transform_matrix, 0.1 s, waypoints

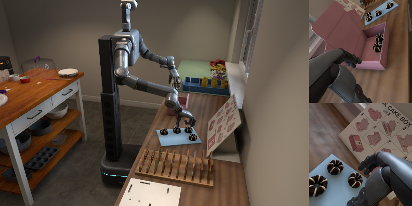R 530 -539 114, 0 6 -100, 96 28 1, 73, tips 17 2 124, 28 92 125, 6 92 125, -13 40 67. L 437 89 143, -1 0 -100, -58 82 0, 96, tips 16 13 122, 29 -105 124, 6 -107 125, -13 -40 67. Base. Camera 449 -1839 891, -8 90 -44, 99 10 2
right matrix: -0.285 0.959 -0.005 0.530 0.957 0.284 0.058 -0.539 0.057 0.012 -0.998 0.114; gripper: 0.073; thumb: 0.017 0.002 0.124; index: 0.028 0.092 0.125; middle: 0.006 0.092 0.125; ring: -0.013 0.040 0.067
left matrix: -0.817 -0.577 -0.005 0.437 -0.577 0.817 -0.001 0.089 0.005 0.002 -1.000 0.143; gripper: 0.096; thumb: 0.016 0.013 0.122; index: 0.029 -0.105 0.124; middle: 0.006 -0.107 0.125; ring: -0.013 -0.040 0.067
base: 0.000 0.000 0.000

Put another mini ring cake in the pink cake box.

right matrix: -0.199 0.980 0.006 0.536 0.978 0.198 0.060 -0.545 0.058 0.018 -0.998 0.114; index: 0.028 0.091 0.125; middle: 0.006 0.091 0.125; ring: -0.013 0.040 0.066
left matrix: -0.817 -0.577 -0.005 0.437 -0.577 0.817 -0.001 0.089 0.005 0.002 -1.000 0.142; thumb: 0.017 0.013 0.122; index: 0.029 -0.106 0.124; middle: 0.006 -0.108 0.125
base: 0.000 0.000 0.001
